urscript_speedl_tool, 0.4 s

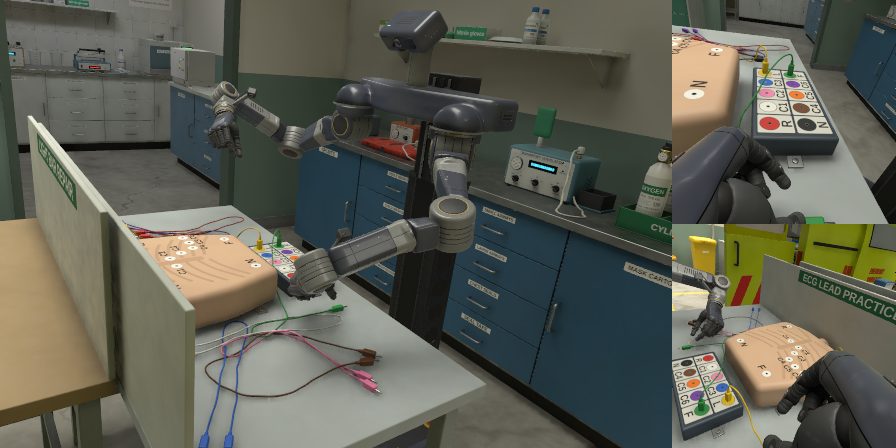R -264 332 1523, 44 85 -30, -25 -20 -95, 11, tips 15 28 124, 15 65 125, 7 44 74, -10 40 66, -21 39 59. L 30 535 1071, 49 71 50, 71 1 -70, 13, tips 15 -27 125, 15 -67 126, 7 -44 74, -10 -40 66, -21 -39 60. Base. Camera 590, 3 33 94, 100 -10 0

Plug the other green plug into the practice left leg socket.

speedl(in_tool([0.000, 0.000, 0.000, 0.00, 0.00, 0.00]), a=5) # right
rq_move(224) # right
set_thumb([0.000, 0.000, 0.000]) # right
set_index([0.000, 0.000, 0.000]) # right
set_middle([0.000, 0.000, 0.000]) # right
set_ring([0.000, 0.000, 0.000]) # right
set_little([0.000, 0.000, 0.000]) # right
speedl(in_tool([-0.017, 0.013, 0.028, 0.00, 0.04, -0.01]), a=5) # left
rq_move(221) # left
set_thumb([0.000, 0.000, 0.000]) # left
set_index([0.000, 0.000, 0.000]) # left
set_middle([0.000, 0.000, 0.000]) # left
set_ring([0.000, 0.000, 0.000]) # left
set_little([0.000, 0.000, 0.000]) # left
set_base([0.000, 0.000, 0.000])
